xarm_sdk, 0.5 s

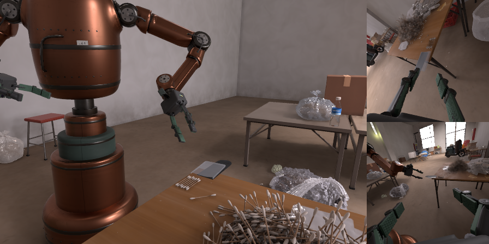R 393 -73 819, 28 91 -32, 96 -26 8, 138. L 481 462 689, 76 21 -61, -41 -58 -70, 53. Camera 1345 298 940, -96 17 -23, 17 99 1
right.set_servo_cartesian([393.2, -73.3, 819.3, 165.8, -70.8, 88.1])
right.set_gripper_position(850)
left.set_servo_cartesian([480.8, 462.0, 688.5, -131.1, -20.7, -57.4])
left.set_gripper_position(329)

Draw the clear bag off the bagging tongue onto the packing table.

right.set_servo_cartesian([393.0, -73.5, 819.5, 165.8, -70.9, 88.2])
left.set_servo_cartesian([544.8, 474.4, 639.8, -121.5, -0.4, -58.7])
